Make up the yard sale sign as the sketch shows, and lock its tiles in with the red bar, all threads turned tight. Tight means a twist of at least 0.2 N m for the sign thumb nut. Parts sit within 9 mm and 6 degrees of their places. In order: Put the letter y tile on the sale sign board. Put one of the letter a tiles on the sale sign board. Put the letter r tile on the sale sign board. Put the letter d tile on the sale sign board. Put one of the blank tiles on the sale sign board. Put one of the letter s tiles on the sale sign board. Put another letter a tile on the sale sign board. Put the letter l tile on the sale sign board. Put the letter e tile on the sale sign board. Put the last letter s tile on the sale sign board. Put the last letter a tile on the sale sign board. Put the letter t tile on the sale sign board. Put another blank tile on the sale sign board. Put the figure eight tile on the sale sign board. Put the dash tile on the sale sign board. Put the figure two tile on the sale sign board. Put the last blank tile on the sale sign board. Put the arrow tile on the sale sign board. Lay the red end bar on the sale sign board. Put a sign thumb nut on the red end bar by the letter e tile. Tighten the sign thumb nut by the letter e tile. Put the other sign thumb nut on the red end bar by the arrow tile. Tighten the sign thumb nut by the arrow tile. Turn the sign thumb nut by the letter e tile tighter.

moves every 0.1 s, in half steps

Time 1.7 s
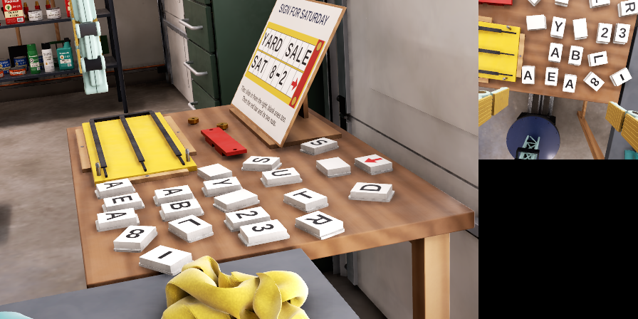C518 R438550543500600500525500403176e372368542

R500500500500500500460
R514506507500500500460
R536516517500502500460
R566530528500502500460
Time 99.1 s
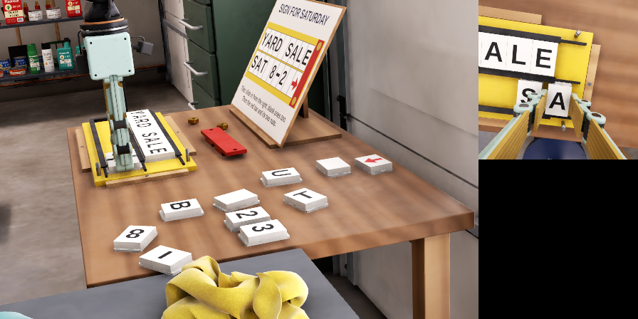C518 R436598598500600499525499403044e390405581

R500502500
hold
R500502500500500500510
R500502500500500500508
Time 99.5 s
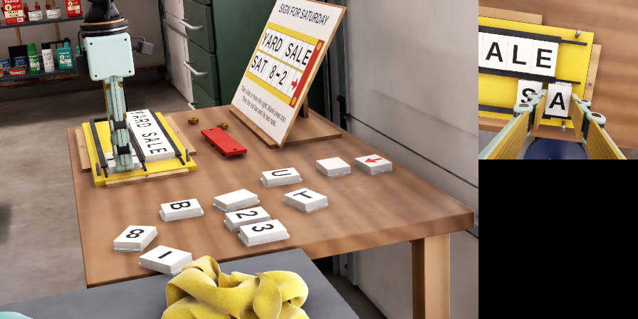C518 R436598598500600500525500403044e391405581

hold
hold
R500498500
R500482500
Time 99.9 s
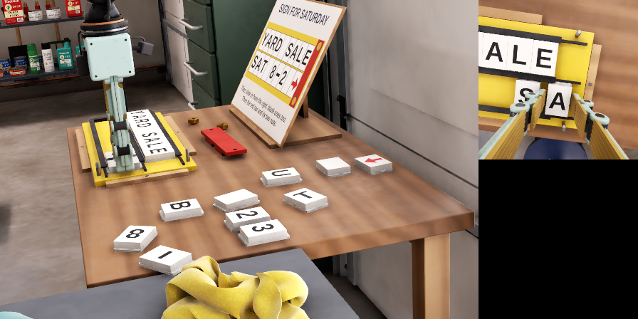C518 R436598598500600500525500403052e391405581

R503466497500498500500
R520458486500488500500
R541462471500474500500
R566476454498460501500
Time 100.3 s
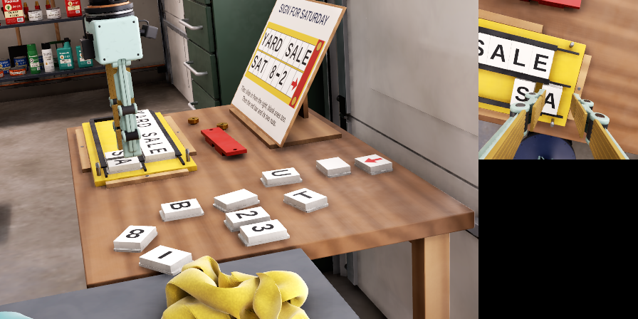C518 R441589593500600500538500407052e387401576

R584492444498448501500
R592502438500444500500
R592502435500442500500
R592500435499442498500
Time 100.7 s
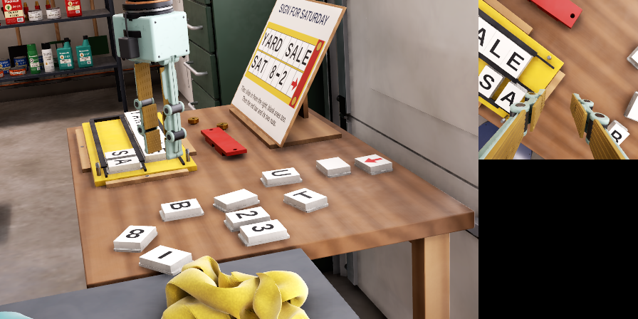C518 R461589580498600501573502431052e396406566

R593502436499442496500
R593502436499442496500
R593502436499444496500
R595502435499444496500
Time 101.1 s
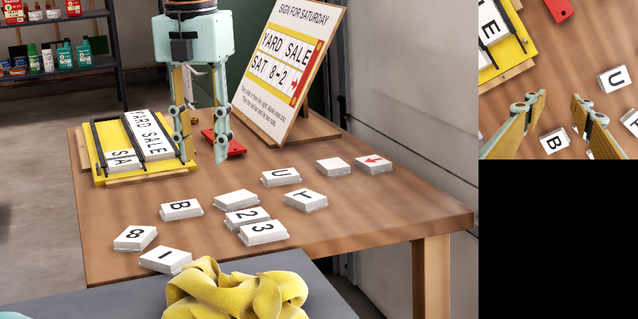C518 R481589566498600501595502468052e405413557

R593500436498442494500
R593502436498442494500
R593502436499442496500
R595502435499444496500
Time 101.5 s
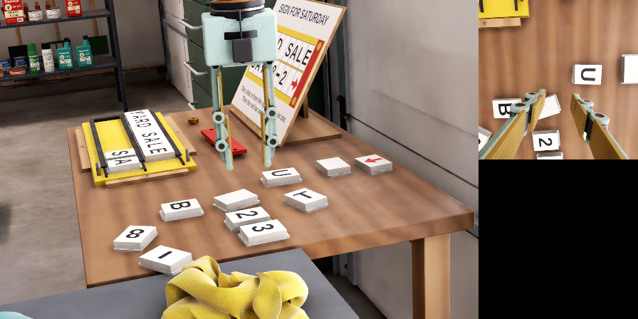C518 R500589552498600501599502512052e413423548

R592502438499444496500
R584502441498448494500
R575506449498454494500
R555518463499466496500
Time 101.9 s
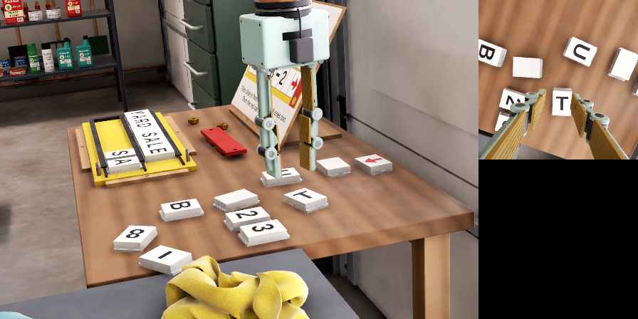C518 R517589540498600501588501548052e422435541

R536534475499480496500
R517534489499490496500
R506526498
R500514503
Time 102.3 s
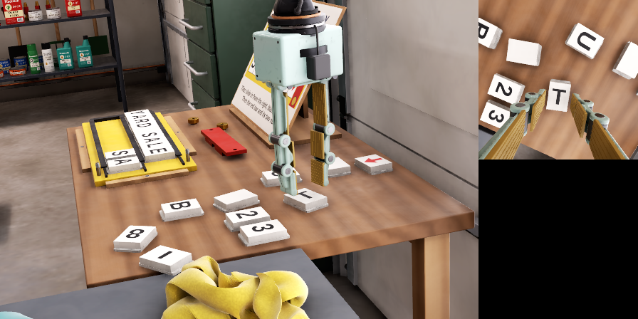C518 R520596538499600501584501554052e426442538

hold
hold
R500500500
R500502500
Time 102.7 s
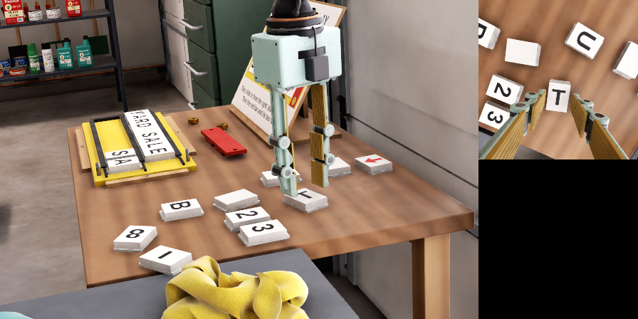C518 R521596538500600500584500554052e426441539

R500512500
R500524500
R500526500
R500518500
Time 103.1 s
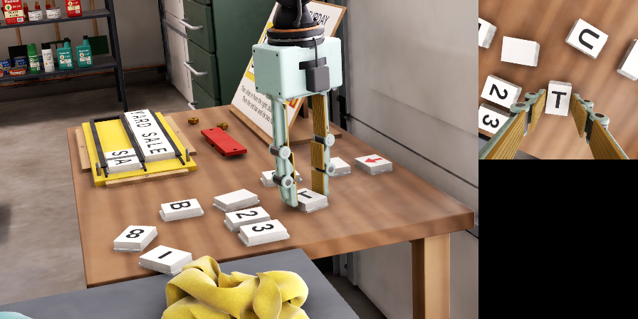C518 R520600538500600500584500554052e427444539

R500508500
hold
hold
hold
R500500500500502500482
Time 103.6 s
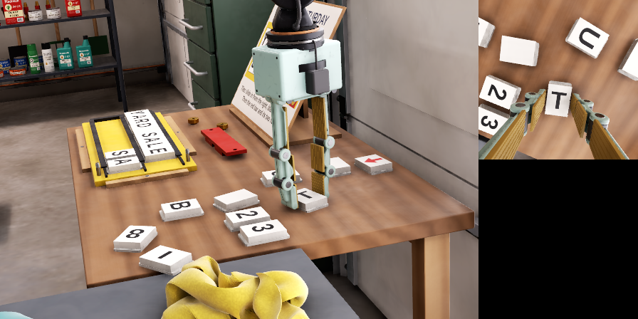C518 R520601538500600500584500553052e427444539

hold
hold
hold
hold
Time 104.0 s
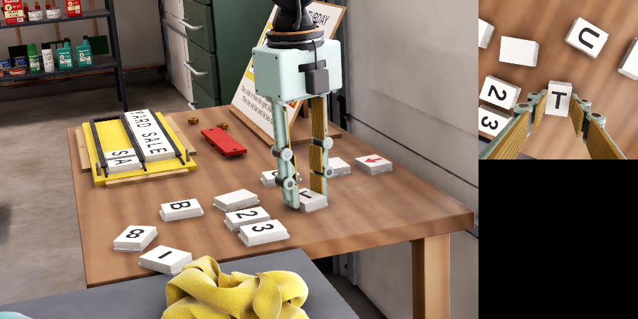C518 R520601538500600500585500553044e427444539

hold
R500490500
R500474500
R488458508500506500500
R469452516500520500500
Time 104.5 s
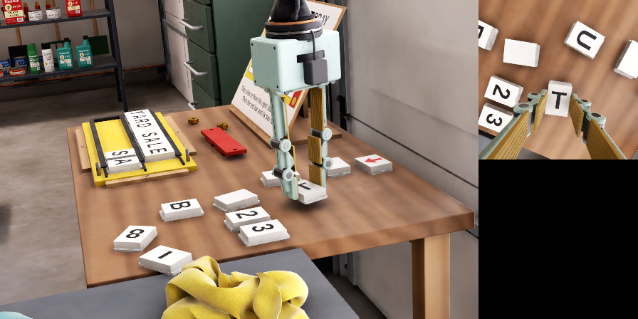C518 R520596539500600500586500551044e425440539

R444454530500538500500
R419462543500552503500
R404476550500562503500
R401490550501564504500
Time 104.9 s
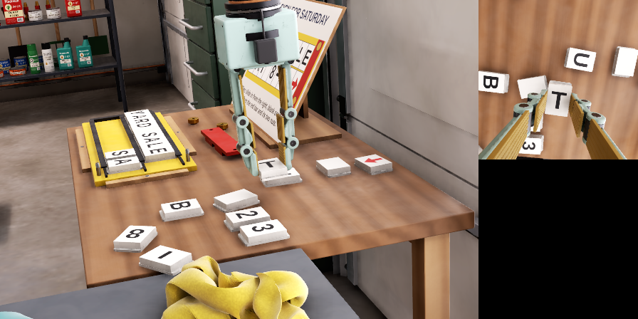C518 R504588547503600500599498517044e414424544

R401498553501564504500
R402502552501566507500
R401500553501566507500
R401500550502564506500
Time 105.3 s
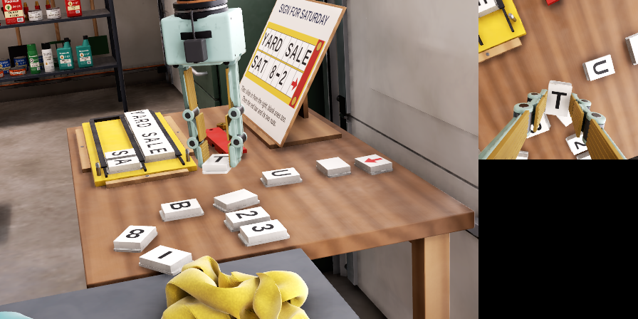C518 R483588559502600499595498467044e405413552

R401500553501564504500
R401500550501564504500
R402500552501564504500
R402500552502564506500
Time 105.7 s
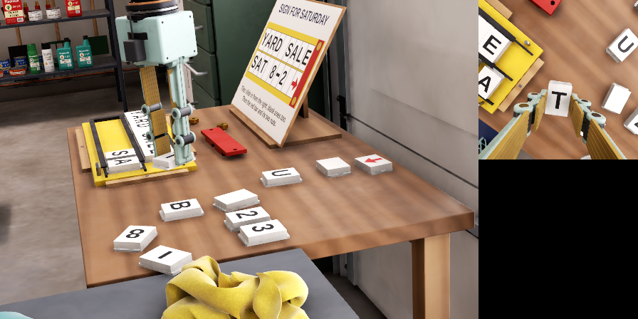C518 R461588570502600499568498427044e396405560

R405500549502562506500
R413500546501558504500
R430510536501546504500
R453528525501530504500
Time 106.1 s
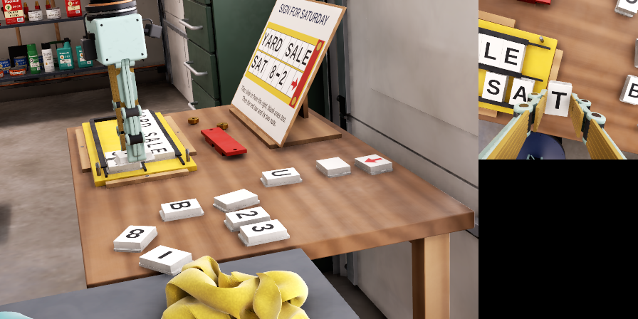C518 R443588580502600498532498405044e388399567

R475538514504516505500
R491538505503508503500
R500526500
hold
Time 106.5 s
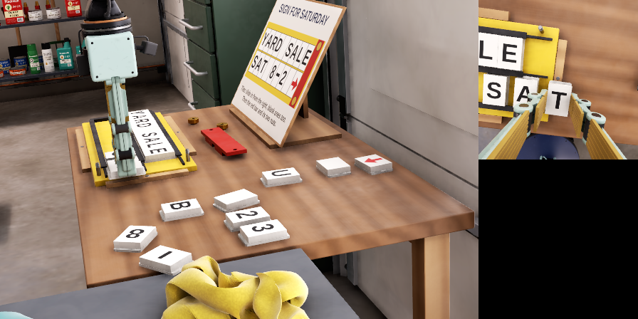C518 R439596582500600500524500403044e393404569

R500500500
hold
hold
R501506502500498500500
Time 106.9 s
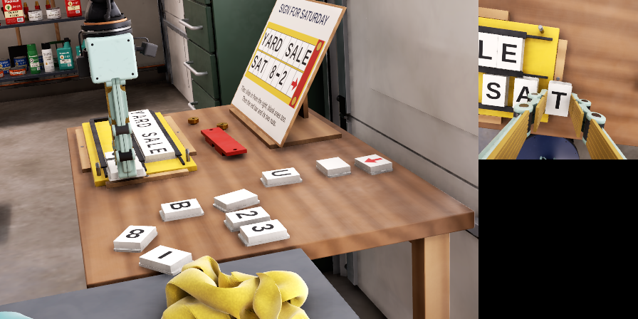C518 R439596582500600500524500403044e393404569

R500512506
R496512517
R493506529
R489504546
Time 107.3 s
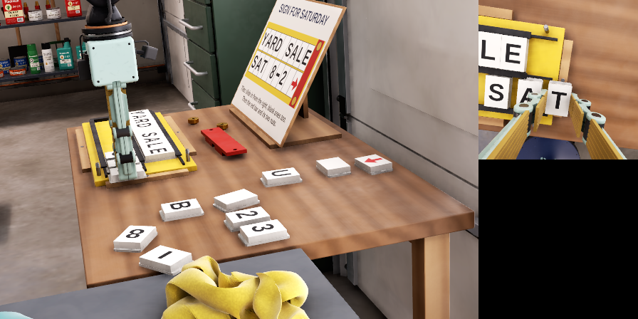C518 R439598585500600500525500403044e393405572

R486504557
R484504558
R486504551
R492506531
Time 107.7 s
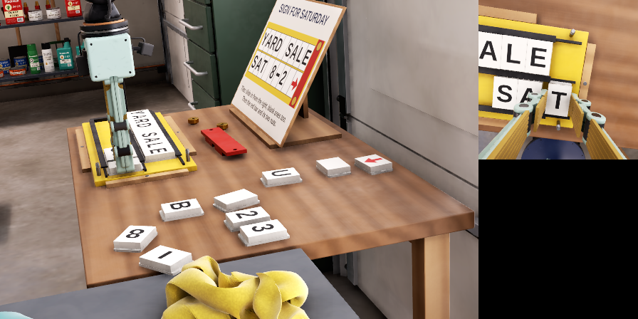C518 R436598597500600499525499403044e391405580

hold
hold
R500506500500500500510
R500504500500500500508
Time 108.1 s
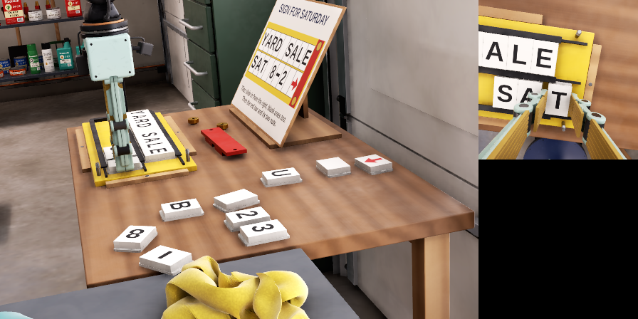C518 R436598598500600500525500403044e391405581

hold
hold
R500500500
R499484498
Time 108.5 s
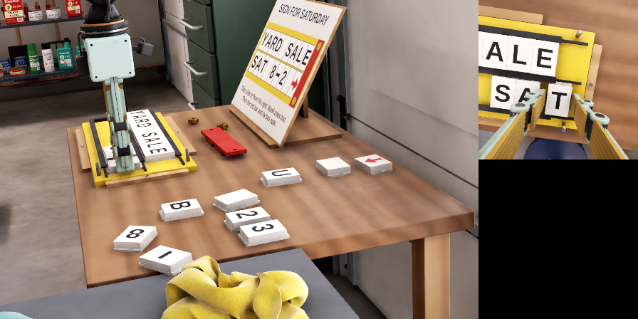C518 R436598598500600500525500403052e391406581

R502468496
R515456484500498500500
R535458467498496501500
R557472446498492501500
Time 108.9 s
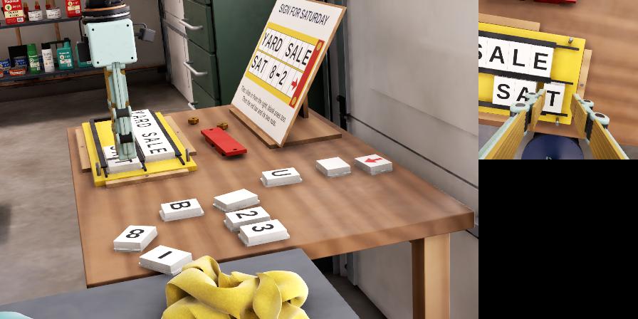C518 R439590594500600500527500404052e387401576

R572492433500490500500
R578502425500490500500
R578502425499488498500
R580500424499488498500
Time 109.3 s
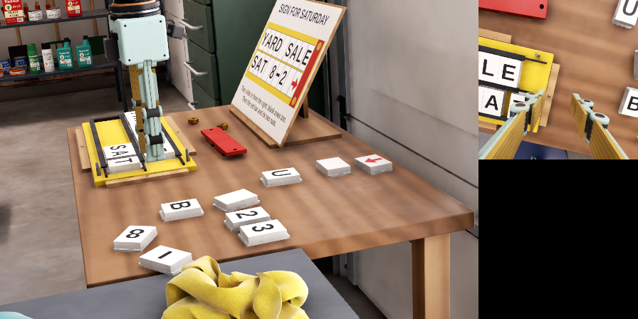C518 R455589579499600501535501406052e394404565

R580500424497490497500
R580502424497490497500
R578502425497488497500
R580502424497488497500
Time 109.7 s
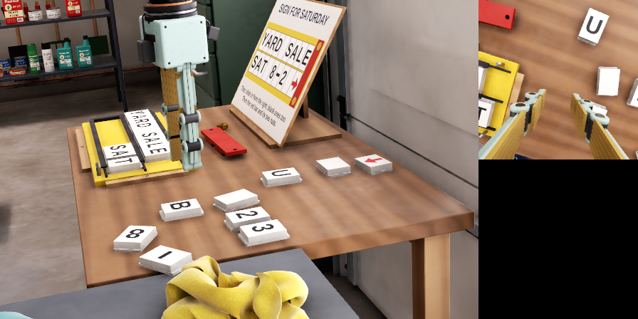C518 R472589563499600501542501409052e402410554

R577500427497490497500
R572500431497490497500
R564504440497492497500
R547520457496494495500
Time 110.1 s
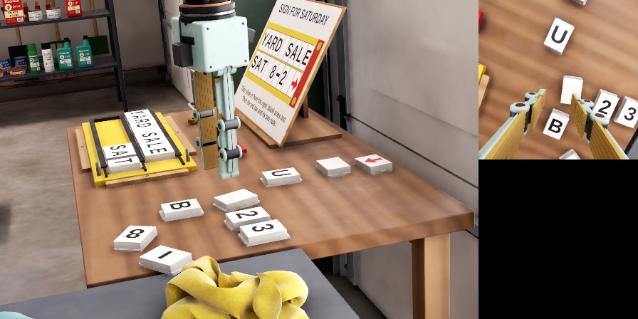C518 R487589548498600501549502413052e409417544

R529534473496496495500
R514534488
R505526496
hold
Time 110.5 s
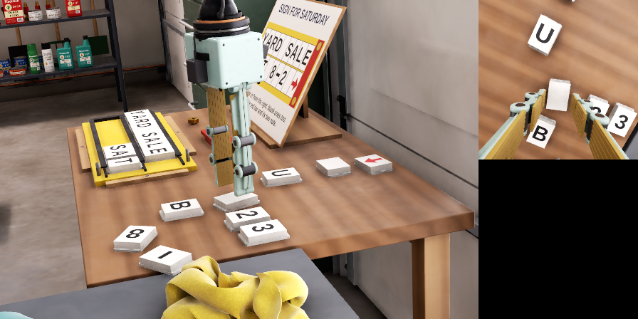C518 R491595544499600500551500414052e413423542

R501504502500500497500
hold
hold
R498512501
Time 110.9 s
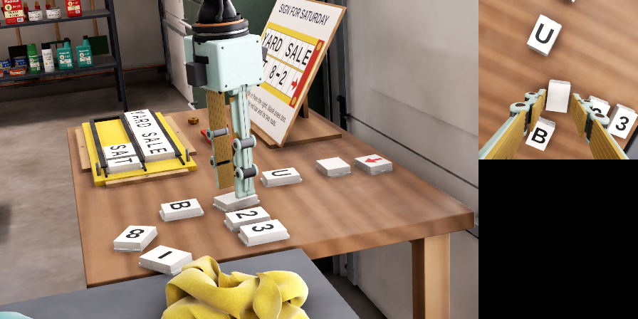C518 R491596544500600500551500414052e413423543

R498522501
R500526500
R500518500
R500510500
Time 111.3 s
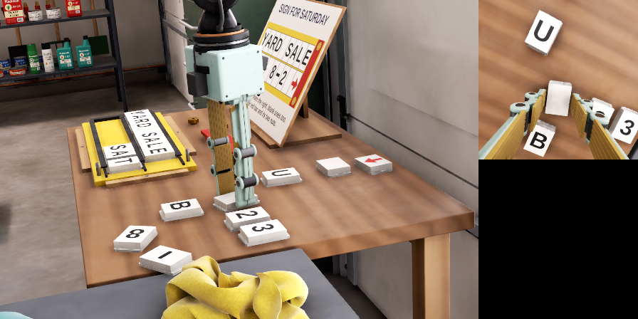C518 R491600544500600500551500414052e415425543

hold
hold
R500500500500500500482
hold
hold
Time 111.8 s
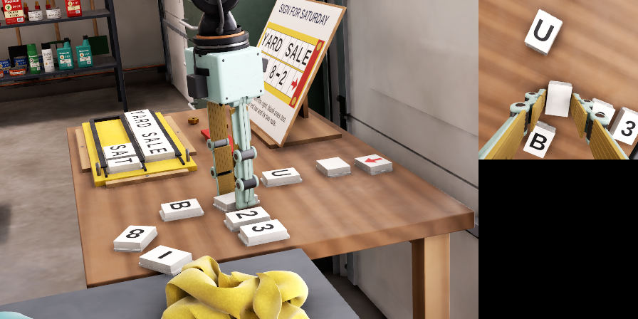C518 R491601544500600500551500414052e416426543

hold
hold
hold
R500496500
